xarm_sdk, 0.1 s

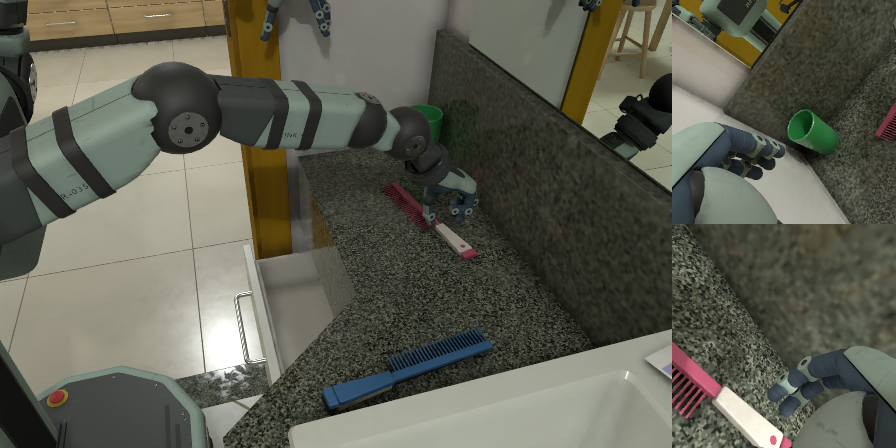R 721 -98 852, 0 0 -100, 99 11 0, 34, tips 13 16 104, 20 63 105, 5 62 105, -8 34 55. L 541 150 1081, 0 0 -100, -100 0 0, 81, tips 13 10 103, 18 -89 104, 3 -89 105, -11 -90 102. Camera 374 -678 1362, 21 75 -63, 96 -27 0
right.set_servo_cartesian([720.8, -98.1, 852.5, -179.9, 0.2, 96.4])
right.set_gripper_position(359)
right.move_thumb(12.8, 16.0, 104.3)
right.move_index(20.3, 62.9, 105.0)
right.move_middle(5.3, 62.5, 105.2)
right.move_ring(-8.4, 33.8, 55.1)
left.set_servo_cartesian([541.4, 150.5, 1080.6, 179.9, 0.0, -90.0])
left.set_gripper_position(850)
left.move_thumb(12.6, 10.3, 103.3)
left.move_index(17.8, -89.0, 104.3)
left.move_middle(3.4, -89.5, 105.3)
left.move_ring(-10.6, -90.1, 102.1)

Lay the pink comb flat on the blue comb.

right.set_servo_cartesian([734.2, -82.4, 841.8, -180.2, -0.1, 102.3])
right.set_gripper_position(360)
right.move_thumb(13.0, 15.5, 104.1)
right.move_ring(-8.4, 33.6, 54.8)
left.set_servo_cartesian([541.6, 150.7, 1080.5, 179.9, 0.0, -90.0])
